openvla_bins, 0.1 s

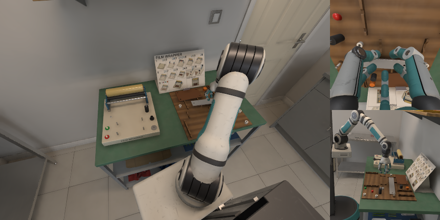R 329 -74 936, 0 64 77, -77 -49 41, 42, tips 0 -29 147, 28 -9 147, 17 23 147, -17 23 146, -27 -9 146. Base. Camera 819, 0 -64 -77

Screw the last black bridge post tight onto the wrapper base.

142 128 130 128 119 116 67 128 128 128 128 128 128 128 128 128 128 128 128 128 128 128 128 128 128
